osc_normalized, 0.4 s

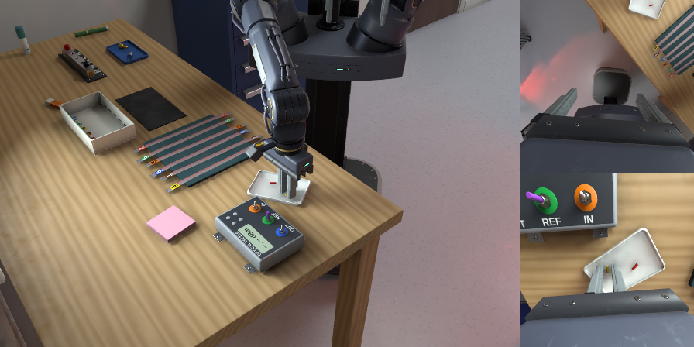R 658 -25 819, 0 0 -100, -64 -77 0, 15. L 368 84 1111, 0 0 -100, 0 -100 0, 110. Camera 1536 107 1597, -75 -17 -63, -20 98 -3

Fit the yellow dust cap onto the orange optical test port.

[0.000, 0.000, 0.000, 0.000, 0.000, 0.000, 1.00, 0.000, 0.000, 0.000, 0.000, 0.000, 0.000, -1.00]
